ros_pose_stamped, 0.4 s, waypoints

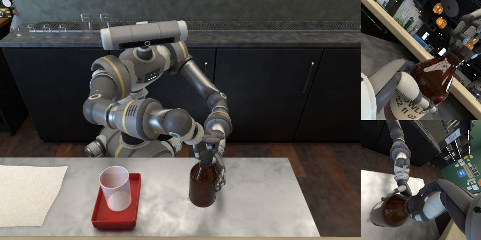R 756 -215 213, 17 1 -99, 7 100 2, 37, tips 13 13 105, 20 62 105, 6 62 105, -9 36 47, -18 36 42. L 756 -209 101, 0 -100 -8, -100 0 0, 81, tips 13 12 102, 18 -90 103, 4 -89 105, -10 -89 102, -23 -84 88. Camera 1132 -703 838, -56 55 -62, 71 71 0
right_pose: {position: {x: 0.7563, y: -0.2148, z: 0.2134}, orientation: {x: 0.034, y: 0.996, z: 0.008, w: 0.086}}
right_gripper: {position: 0.0367}
right_thumb: {thumb_x: 0.0135, thumb_y: 0.0126, thumb_z: 0.1046}
right_index: {index_x: 0.0203, index_y: 0.0621, index_z: 0.1054}
right_middle: {middle_x: 0.0058, middle_y: 0.0618, middle_z: 0.1053}
right_ring: {ring_x: -0.0086, ring_y: 0.0358, ring_z: 0.0469}
right_little: {little_x: -0.0185, little_y: 0.0356, little_z: 0.0424}
left_pose: {position: {x: 0.7556, y: -0.2094, z: 0.1007}, orientation: {x: 0.522, y: -0.519, z: 0.479, w: 0.478}}
left_gripper: {position: 0.0806}
left_thumb: {thumb_x: 0.0129, thumb_y: 0.0124, thumb_z: 0.1024}
left_index: {index_x: 0.0177, index_y: -0.0899, index_z: 0.1033}
left_middle: {middle_x: 0.0037, middle_y: -0.0889, middle_z: 0.1052}
left_ring: {ring_x: -0.0104, ring_y: -0.0888, ring_z: 0.1024}
left_little: {little_x: -0.0234, little_y: -0.0839, little_z: 0.0880}

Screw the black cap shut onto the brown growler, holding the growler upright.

right_pose: {position: {x: 0.7556, y: -0.2153, z: 0.2114}, orientation: {x: 0.034, y: 0.996, z: 0.010, w: 0.086}}
right_gripper: {position: 0.0218}
right_thumb: {thumb_x: 0.0147, thumb_y: 0.0318, thumb_z: 0.1006}
right_index: {index_x: 0.0189, index_y: 0.0514, index_z: 0.1033}
right_middle: {middle_x: 0.0055, middle_y: 0.0531, middle_z: 0.1029}
right_ring: {ring_x: -0.0089, ring_y: 0.0351, ring_z: 0.0475}
right_little: {little_x: -0.0182, little_y: 0.0356, little_z: 0.0423}
left_pose: {position: {x: 0.7554, y: -0.2097, z: 0.1011}, orientation: {x: 0.522, y: -0.519, z: 0.479, w: 0.479}}
left_gripper: {position: 0.0737}
left_thumb: {thumb_x: 0.0089, thumb_y: -0.0096, thumb_z: 0.1054}
left_index: {index_x: 0.0176, index_y: -0.0759, index_z: 0.1067}
left_middle: {middle_x: 0.0033, middle_y: -0.0774, middle_z: 0.1062}
left_ring: {ring_x: -0.0094, ring_y: -0.0828, ring_z: 0.1034}
left_little: {little_x: -0.0233, little_y: -0.0821, little_z: 0.0889}
